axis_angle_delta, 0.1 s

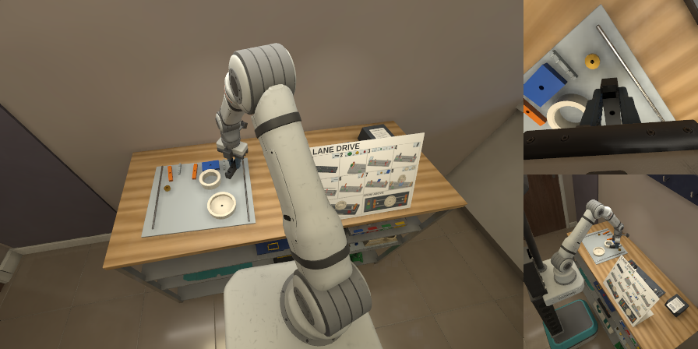R 599 161 87, 0 0 -100, -54 -84 0, 21. Base. Head -9 52. Camera -2 139 763, 61 -9 -78, -15 -99 0

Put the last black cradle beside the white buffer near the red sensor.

position: 0.7 -5.0 2.6; rotation: 0.02 0.17 0.99 3.0; gripper: 1.0
base: 0.0 0.0 0.0
head: -0.2 -0.1
